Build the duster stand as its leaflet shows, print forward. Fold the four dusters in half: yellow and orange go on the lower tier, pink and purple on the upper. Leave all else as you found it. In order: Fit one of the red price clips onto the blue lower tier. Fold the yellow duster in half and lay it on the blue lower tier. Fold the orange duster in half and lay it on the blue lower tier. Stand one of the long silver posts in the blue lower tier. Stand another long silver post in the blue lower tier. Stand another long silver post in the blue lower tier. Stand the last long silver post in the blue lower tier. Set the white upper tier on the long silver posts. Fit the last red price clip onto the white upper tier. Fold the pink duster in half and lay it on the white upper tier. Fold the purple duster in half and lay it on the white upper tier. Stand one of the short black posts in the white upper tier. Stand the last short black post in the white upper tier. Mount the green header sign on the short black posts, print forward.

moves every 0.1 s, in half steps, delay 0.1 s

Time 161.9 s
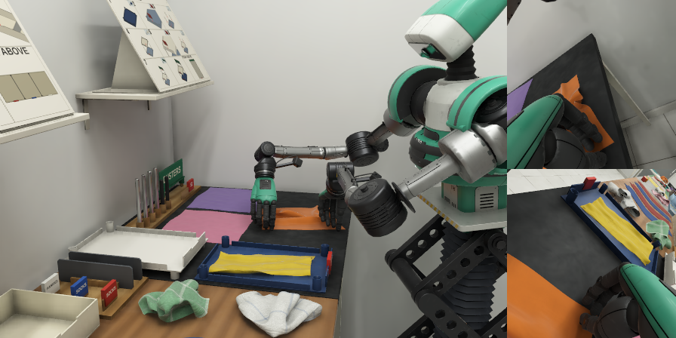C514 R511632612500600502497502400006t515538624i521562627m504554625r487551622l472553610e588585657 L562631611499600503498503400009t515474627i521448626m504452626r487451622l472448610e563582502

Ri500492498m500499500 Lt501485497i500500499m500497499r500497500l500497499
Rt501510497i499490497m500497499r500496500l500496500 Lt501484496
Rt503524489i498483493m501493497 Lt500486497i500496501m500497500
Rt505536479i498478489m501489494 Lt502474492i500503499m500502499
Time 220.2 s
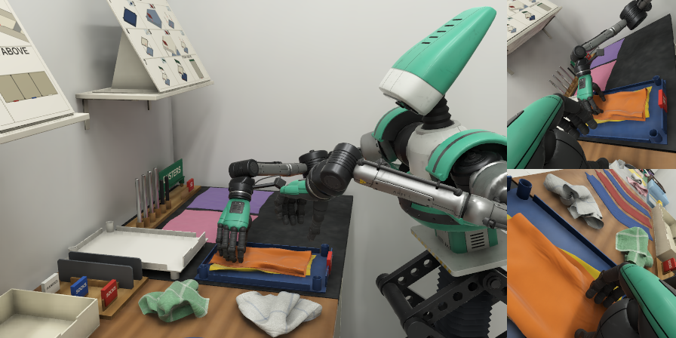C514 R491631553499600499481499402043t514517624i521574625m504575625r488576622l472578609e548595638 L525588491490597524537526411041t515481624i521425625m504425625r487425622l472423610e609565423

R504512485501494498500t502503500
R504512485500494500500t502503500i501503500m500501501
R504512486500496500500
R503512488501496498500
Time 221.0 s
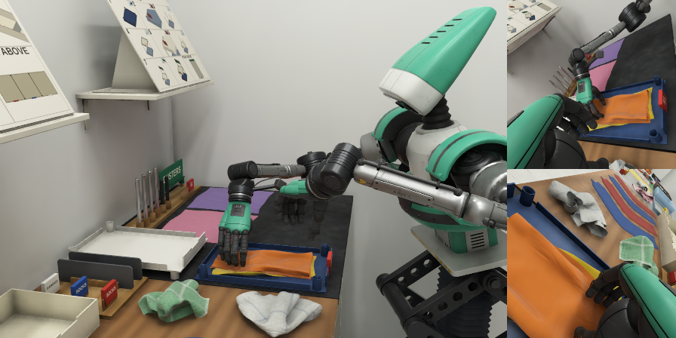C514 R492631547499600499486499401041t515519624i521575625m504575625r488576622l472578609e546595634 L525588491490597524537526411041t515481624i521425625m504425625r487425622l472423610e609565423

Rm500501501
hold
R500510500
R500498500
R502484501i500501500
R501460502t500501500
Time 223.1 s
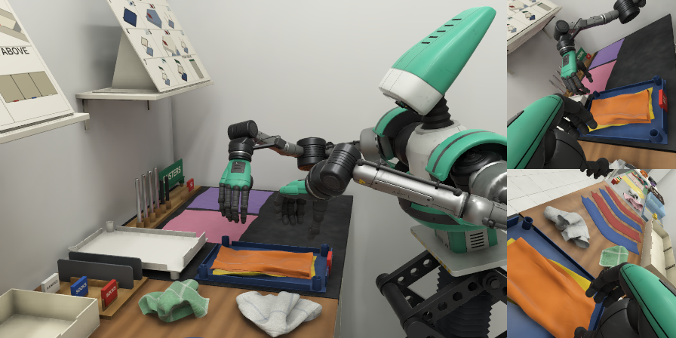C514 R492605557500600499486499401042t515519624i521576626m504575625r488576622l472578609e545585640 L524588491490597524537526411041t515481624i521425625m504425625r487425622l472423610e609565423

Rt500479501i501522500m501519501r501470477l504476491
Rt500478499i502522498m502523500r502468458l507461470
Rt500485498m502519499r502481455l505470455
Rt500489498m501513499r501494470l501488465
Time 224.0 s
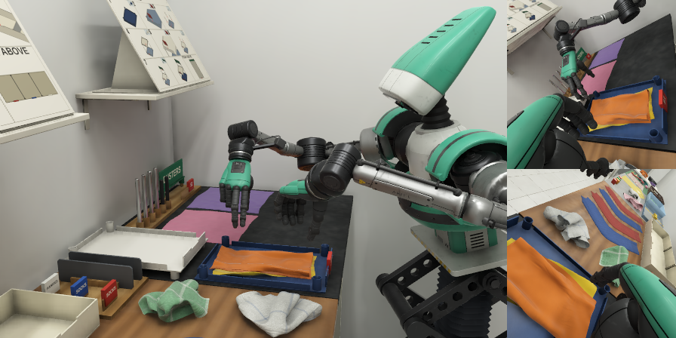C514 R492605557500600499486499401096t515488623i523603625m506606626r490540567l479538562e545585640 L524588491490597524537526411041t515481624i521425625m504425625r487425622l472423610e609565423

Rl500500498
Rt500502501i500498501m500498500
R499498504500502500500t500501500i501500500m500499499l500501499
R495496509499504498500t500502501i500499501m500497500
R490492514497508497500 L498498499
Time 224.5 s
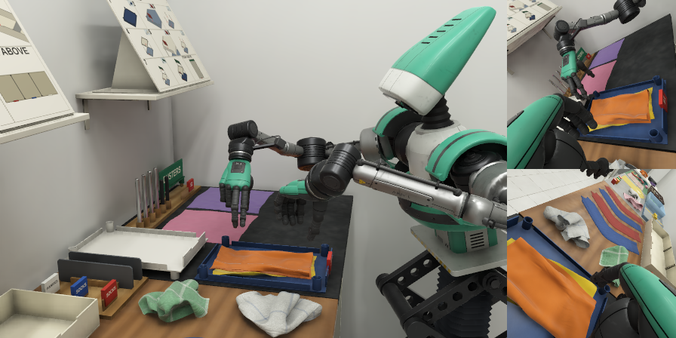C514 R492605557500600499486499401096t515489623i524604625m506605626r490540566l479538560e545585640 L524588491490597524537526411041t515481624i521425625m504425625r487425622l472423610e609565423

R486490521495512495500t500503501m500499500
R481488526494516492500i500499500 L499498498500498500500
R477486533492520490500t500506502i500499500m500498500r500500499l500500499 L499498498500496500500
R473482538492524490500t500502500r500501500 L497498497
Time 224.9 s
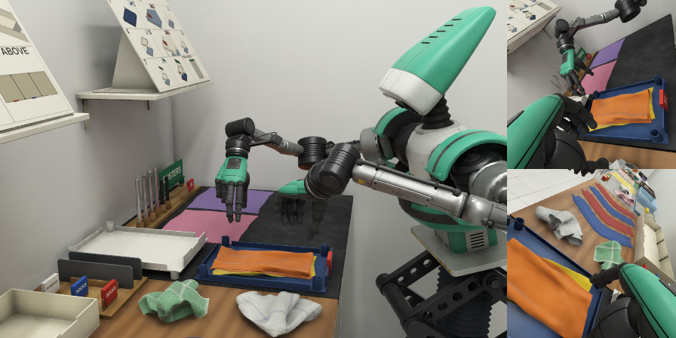C514 R489603561503600496478497402095t515492624i523601626m506603625r490540566l479539560e546584641 L524587491490597524537526411041t515481624i521425625m504425625r487425622l472423610e609565423

R470480544491528487500t500504500i501500499m500495500 L497498497500496500500
R469480546491530485500t500507500i501496499m500490500r500500501l501500500 L497498497500496500500
R469480548490530485500t500508500i501496498m500495500 L497496497500496500500
R469480548489530487500t500506499m500493500 L495496497500496500500
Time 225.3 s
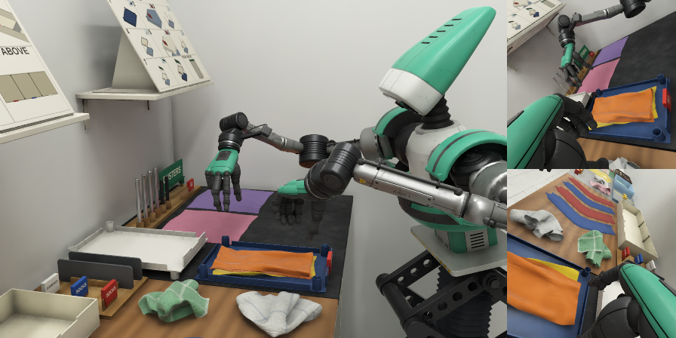C514 R483600570511599489460494409084t515497626i524596627m506597625r490541566l479539559e548583644 L523587490490597524540526412041t515481624i521425625m504425625r487425622l472423610e610565423

R469482548491530487500t500505499i500494499m500495500 L495496497500496500500
R471482546491530487500t500508499i500495500m500490500 L497498497500496500500
R472482544490530485500t500503500i500494500m500495500 L497498497500496500500
R474484545490530485500t500506500i500495500m501495500 L497498495498496499500
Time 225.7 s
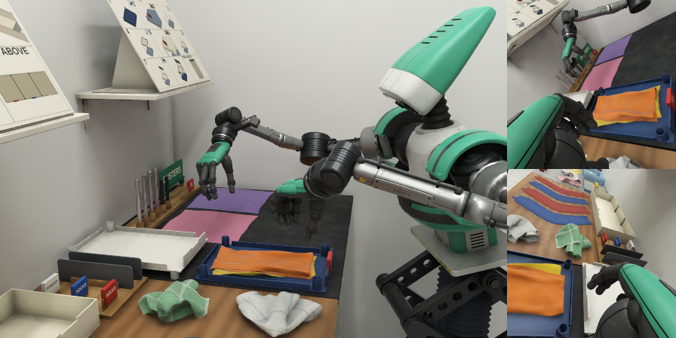C514 R477596579518596479440493420067t515506625i524588625m506589625r490540566l479539559e549582647 L522587489489597524542526413041t515481624i521425625m504425625r487425622l472423610e610565423

R474486545491530487500i500495500m501494500 L497496495500496500500
R474486545491530487500t500510500i500491500m500489500e508488517 L497496497500496500500
R474486545491530487500t500509500i500495500m500494500 L497496497500496500500
R476490545491530485500t500510500i500491500m500495500 L497498497500496500500
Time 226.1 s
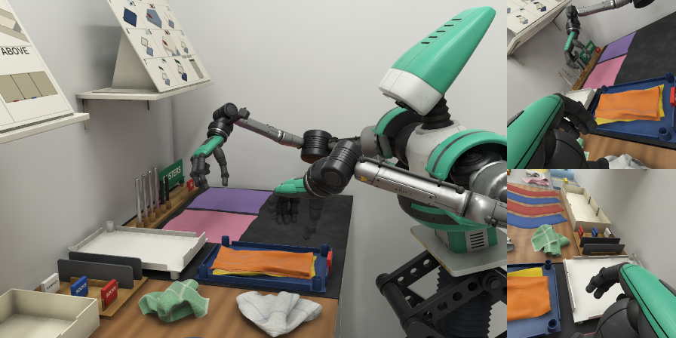C514 R471593588522592467424495435053t515513625i524581625m507580626r490540566l479539559e550580650 L521586488488597523545526414041t515481624i521425625m504425625r487425622l472423610e610565423

R476490543489530487500t500503500i500495500m500495500 L495496497
R480492544489530489500t500503500i500495500m500495500 L497498497500496500500
R482492545489532495500t500500499i500499500m500498500 L497496497
R484492543490532499500t500505499i500497500m500498499r500500499 L497496495500496500500
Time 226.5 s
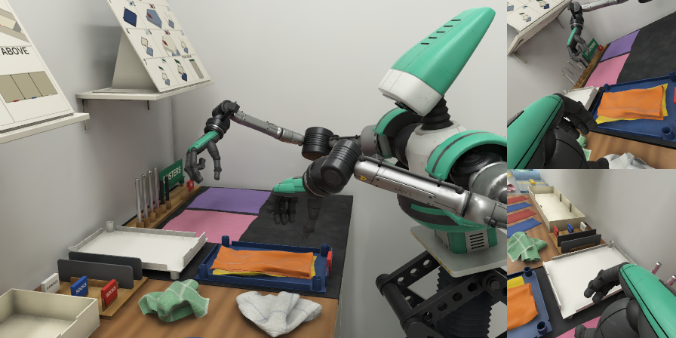C514 R466591596522587456412499453037t515521625i524573625m506573626r490540566l479539559e552579652 L520586488488597523547526416041t515481624i521425625m504425625r487425622l472423610e610565423

R488492544489532501500t500502500m500497500r500500499 L497496495500496500500
R490494547487532501500t500503500m500497500 L497498495500496500500
R490492547487532501500t500508498i499495499m500495499r500500498l500500498 L495498497499496502500
R490494547487532501500t500499500i500499500m500499500r500500501l500500501 L495498497499496502500
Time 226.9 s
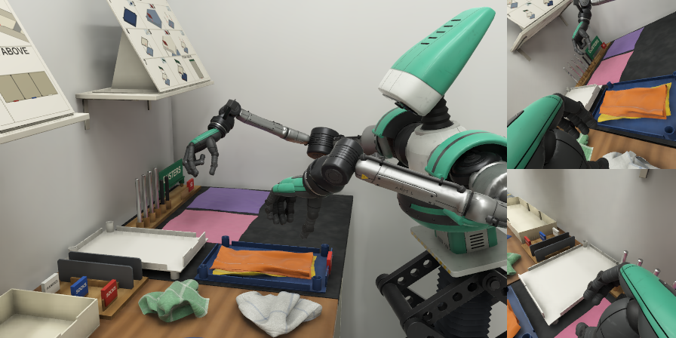C514 R463589606511583445403496475031t515524624i524570625m506570625r490540566l479539559e557580658 L520585487487597523549526417041t515481624i521425625m504425625r487425622l472423610e610565423

R492494545489534501500i500501500m500501500r500500501l500500501 L497496497500496500500
R492494545489534501500t500496501 L497496497500496500500
R494496546489532501500i500501500e535496526 L497496497500496500500
R492496545487532503500e533492525 L495498497500496500500
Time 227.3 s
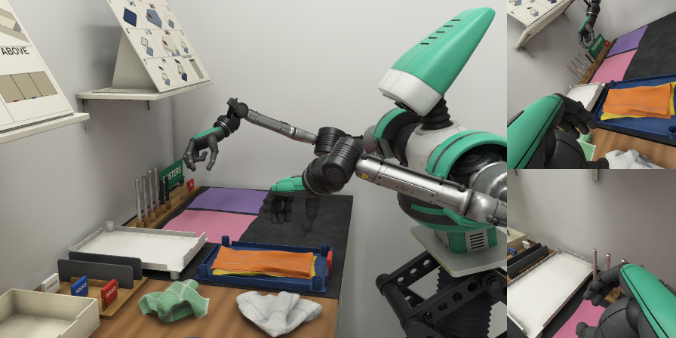C514 R460587615496578437400495499031t515524624i524570625m506570625r490540566l479539560e564581664 L519584486486597522552526418041t515481624i521425625m504425625r487425622l472423610e610564423

R493496544487532503500 L495498497500496500500
R492496539489532501500 L497498497500496500500
R488496538489534501500 L497496495500496500500
R487496534487534501500 L497496495498496499500
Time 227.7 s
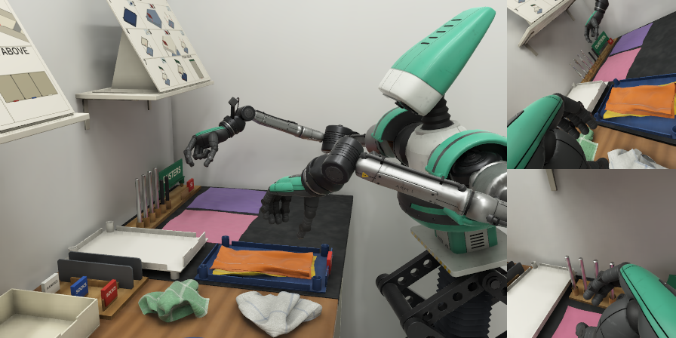C514 R458586624481572434403494522031t515524624i524570625m506570625r490540566l479539560e570580668 L518584485486597522554526420041t515481624i521425625m504425625r487425622l472423610e610564423

R485498533487532501500 L497496497498496499500
R482498528489532501500 L497496497500496500500
R481500526489534501500 L495498497500496500500
R478500521489534501500 L495498495500496500500
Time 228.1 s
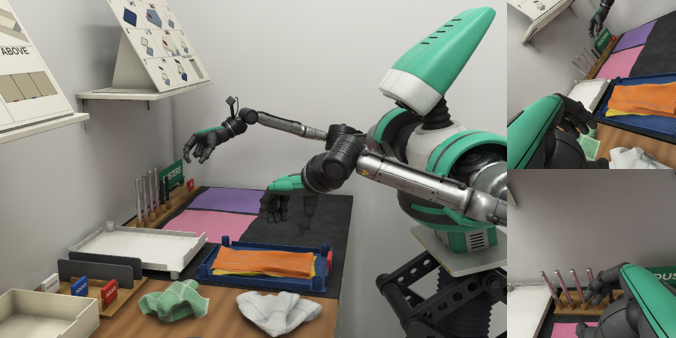C514 R454586631465566434411497545031t515524624i524570625m506570625r490540566l479539560e573579670 L517583485485597521556525421041t515481624i521425625m504425625r487425622l472423610e610564423

R473500518489534501500 L497498497500496500500
R467504514491534504500 L497496497500496500500
R461510513495534505500 L497498497500496500500
R460516512497532503500 L497498497
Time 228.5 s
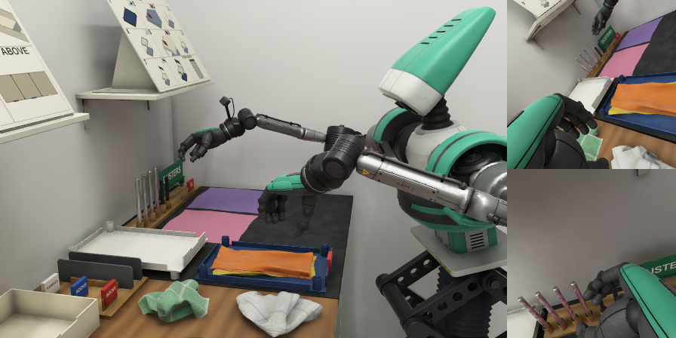C514 R448586635449561440424500565031t515524624i524570625m506570625r490540566l479539560e571581669 L516583484485597520559525423041t515481624i521425625m504425625r487425622l472423610e610564423

R460516510497530503500 L497498497500496500500
R464516509497526503500 L497498497
R469514506499522504500 L499498498
R476510504499516502500 L499498498500498500500
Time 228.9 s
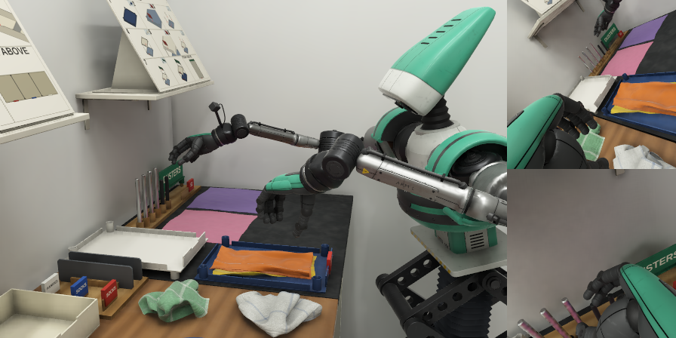C514 R439589637436559451439500579031t515524624i524570625m506570625r490540566l479539560e565584663 L515583483484597520560525424041t515481624i521425625m504425625r487425622l472423610e610564423

R482508504499512502500
R491504502499508502500e491498494
R498502501
hold
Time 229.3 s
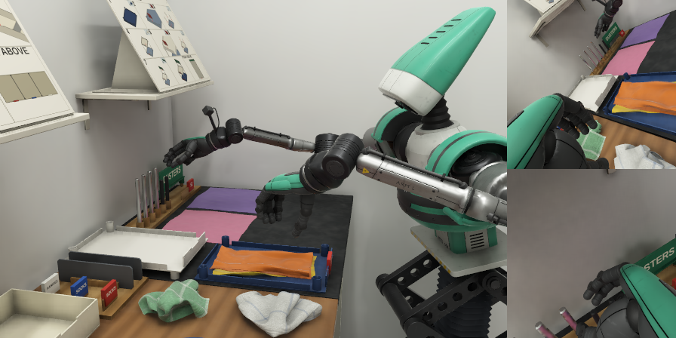C514 R435592638431558456447500585031t515524624i524570625m506570625r490540566l479539560e561585660 L515583483484597520561525425041t515481624i521425625m504425625r487425622l472423610e610564423

hold
R498500499
R497502497
R493504496
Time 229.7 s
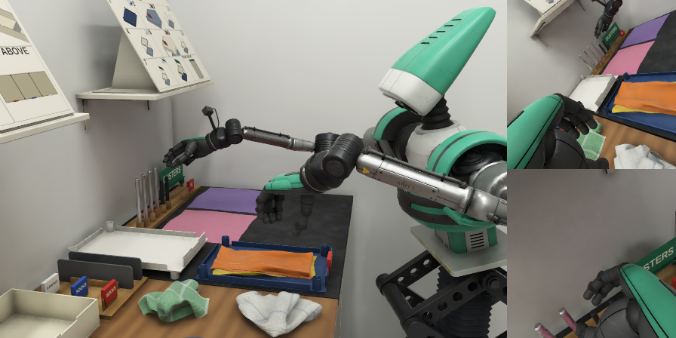C514 R435592638430557457447500585031t515524624i524570625m506570625r490540566l479539560e561585660 L515583483484597520561525425041t515481624i521425625m504425625r487425622l472423610e610564423

R489508493
R484512492
R478514488
R475516485
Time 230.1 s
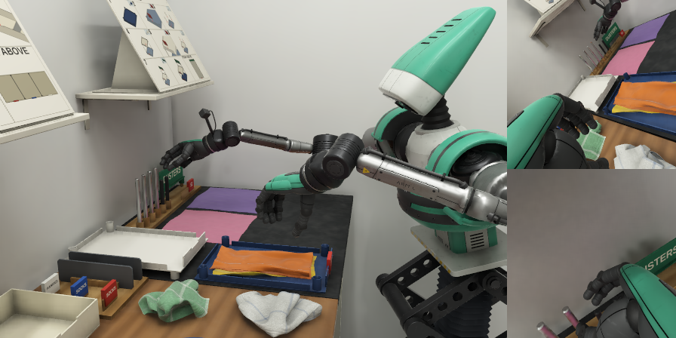C514 R432594637431557457447500585031t515524624i524570625m506570625r490540566l479539560e560586658 L515583483484597520561525425041t515481624i521425625m504425625r487425622l472423610e610564423

R473514485
R473514485
R475510485
R479508486
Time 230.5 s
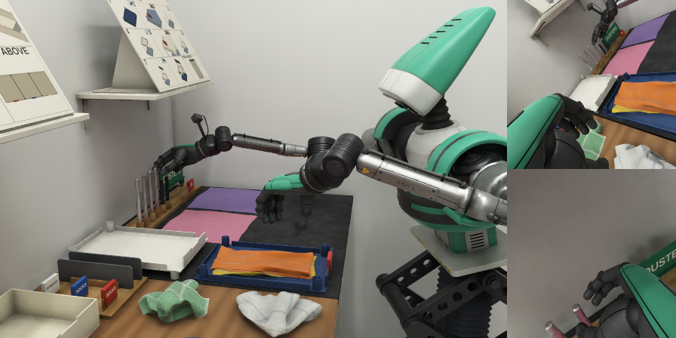C514 R426597633431558457447500585031t515524624i524570625m506570625r490540566l479539560e555587653 L515583483484597520561525425041t515481624i521425625m504425625r487425622l472423610e610564423

R484504490500500500500
R489502493
R495500497
hold
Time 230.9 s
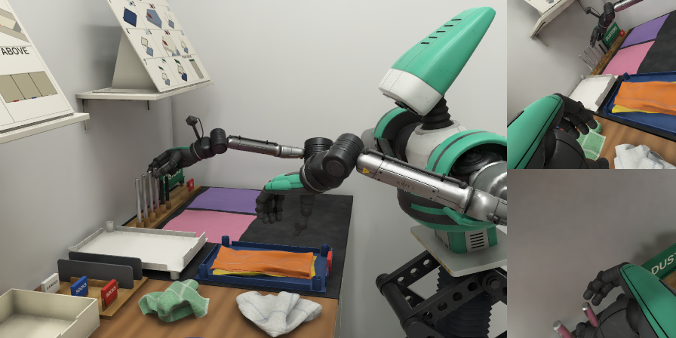C514 R423598631431558456447500585031t515524624i524570625m506570625r490540566l479539560e552587649 L515583483484597520561525425041t515481624i521425625m504425625r487425622l472423610e610564423

hold
Rt500503500i500498500m500498500
Rt500505500i500495500m500495500
hold
Rt500504500i500495500m500495500
Rt500504500i500495500m500495500
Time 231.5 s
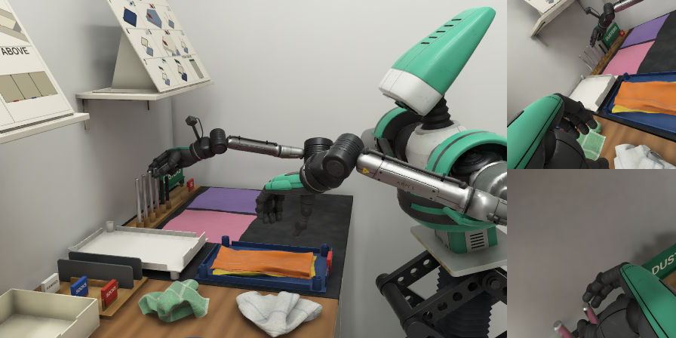C514 R423598631431558457447500585022t515529624i524565625m506565625r490540566l479539560e552587649 L515583483484597520561525425041t515481624i521425625m504425625r487425622l472423610e610564423

Ri500495500m500495500
Rt500503500i500495500m500495500
Rt499504500i500495500m500495500
Ri500495500m500495500
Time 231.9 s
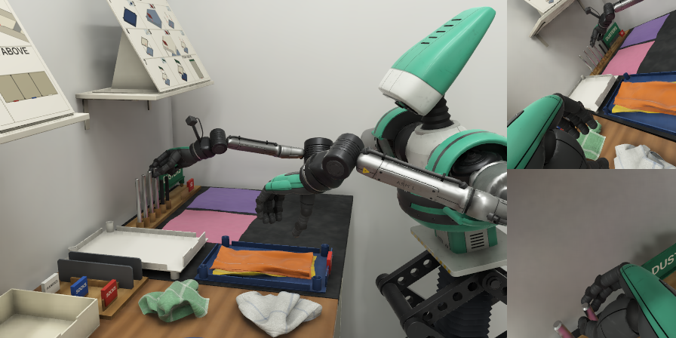C514 R423598631431558457447500585012t516532624i524559625m506559625r490540566l479539560e552587649 L515583483484597520561525425041t515481624i521425625m504425625r487425622l472423610e610564423

Rt500504500i500495500m500495500
Rt500499500i500495500m500500499
Rt500501500i500496500m500498499
Rt501517494i498494497m499491496r500500498l500500499
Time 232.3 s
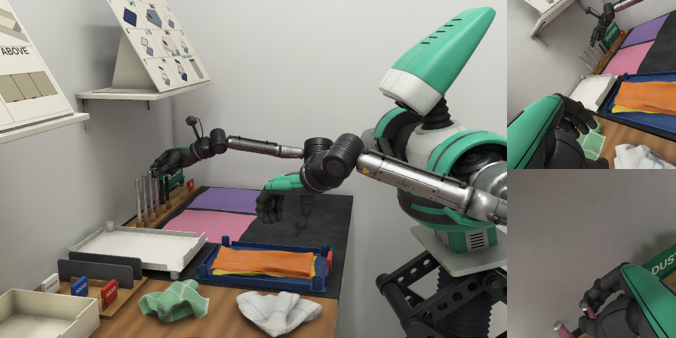C514 R423598631431558457447500585007t515533625i524553626m507557626r490540566l479539560e552587649 L515583483484597520561525425041t515481624i521425625m504425625r487425622l472423610e610564423

Rt504532485i497487493m499484492r500500497l500500497
Rt506541477i496483490m498480488l501500497
Rt505534480r500500497
Rm497485491r500500497l501501498
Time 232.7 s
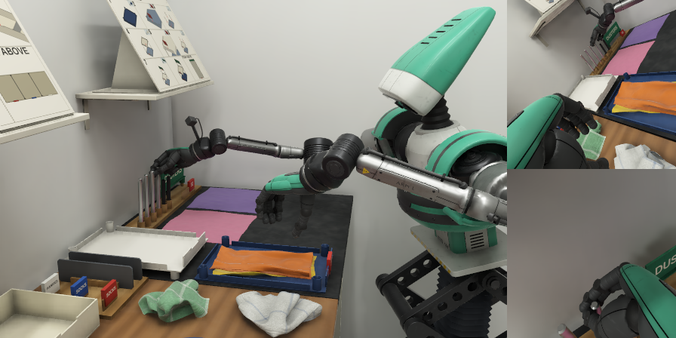C514 R423598631431558456447500584000t515545621i522550623m507551623r490540563l479539557e552587649 L515583483484597520561525425041t515481624i521425625m504425625r487425622l472423610e610564423

Ri497484492l501500498
Rt501491504i502500502m500500503r500500504l500500503
Rt502506499i501499500m500498500r500500504
Rt504522490i498491495m500491494r500501500l500500501
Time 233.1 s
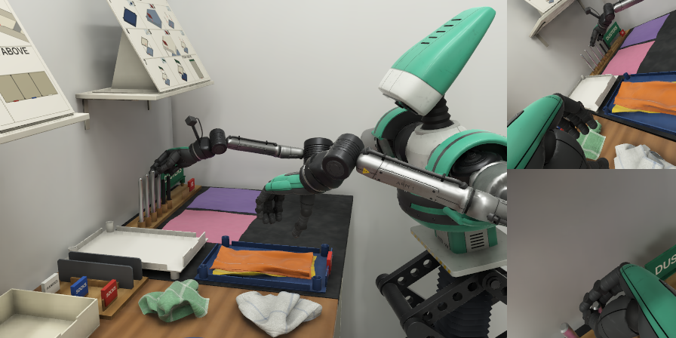C514 R423598631431557456447500585000t515542623i523550625m506550625r490540564l479539557e552587649 L515583483484597520561525425041t515481624i521425625m504425625r487425622l472423610e610564423

Rt506536478i496485490m499484488r500500497l500500497
Rt506533479m498485489r500500497l501500497
Rt505532480i495483491m498484490r500500497l501501498
Rr500500497l501501498
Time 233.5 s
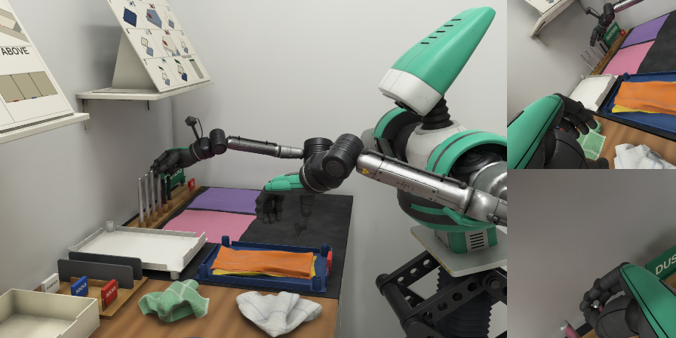C514 R423598631431558456447500585000t515548621i523551624m506550623r490540562l479539556e552587649 L515583483484597520561525425041t515481624i521425625m504425625r487425622l472423610e610564423

Rl500500498
Ri495484492r500501497l500500498
Rl500500498
hold
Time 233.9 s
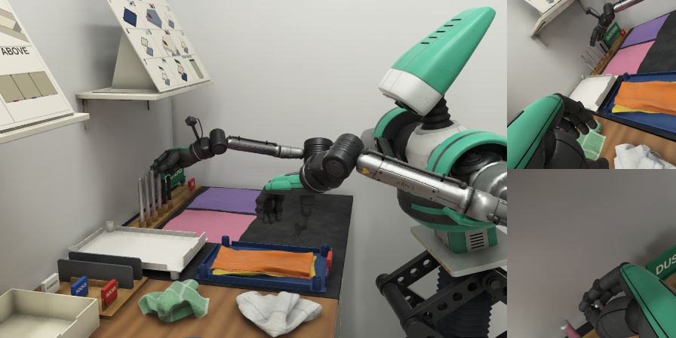C514 R423598631431558456447500585000t515549620i523550624m505550623r491541558l479540553e552587649 L515583483484597520561525425041t515481624i521425625m504425625r487425622l472423610e610564423

Rr499501498l500501499
Rl500501499
R501498502r499501499
R500498500r500502499l500501499
R497498495
R496498493
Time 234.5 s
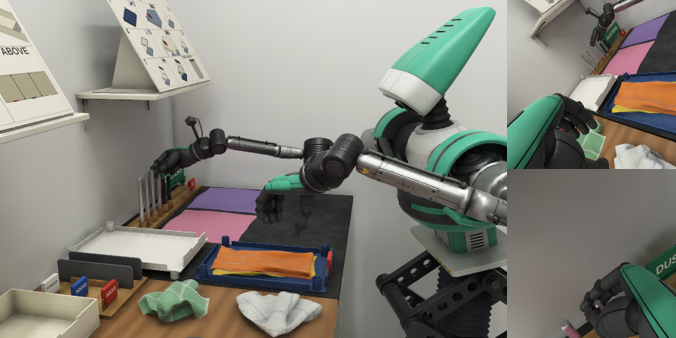C514 R423598631431558457447500585000t515549620i522551624m505550623r490542556l478541551e551587649 L515583483484597520561525425041t515481624i521425625m504425625r487425622l472423610e610564423

R496500491i496482491
Rt505525485i497484492m500487492
Rt504518491i497489495m500490495r500500499
Rt503516493i497491496m500491496
